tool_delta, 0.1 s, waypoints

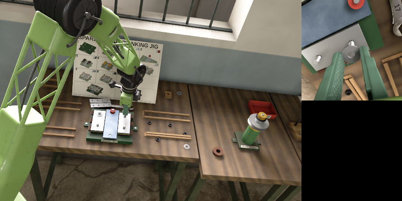R 31 929 897, 0 100 0, 17 0 98, 25. Base. Camera 1003, 11 68 73, 99 -15 0

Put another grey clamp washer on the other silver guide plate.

R500500517500500500498 B499500500
